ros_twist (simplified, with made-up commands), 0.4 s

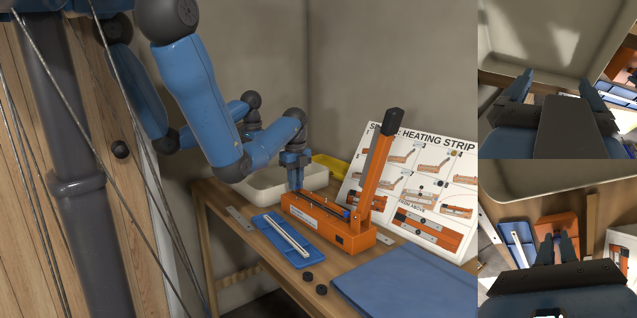R 505 -60 873, 0 0 -100, 100 -6 0, 17. L 478 134 913, 0 0 -100, 0 -100 0, 94. Base. Camera -167 -843 1347, 48 81 -34, 84 -53 -8

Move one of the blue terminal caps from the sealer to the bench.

right_twist: {linear: {x: 0.000, y: -0.001, z: 0.026}, angular: {x: 0.00, y: 0.00, z: 0.00}}
right_gripper: {position: 0.000}
left_twist: {linear: {x: 0.000, y: 0.000, z: 0.000}, angular: {x: 0.00, y: 0.00, z: 0.00}}
left_gripper: {position: 0.094}
cmd_vel: {linear: {x: 0.000, y: 0.000}, angular: {z: 0.000}}
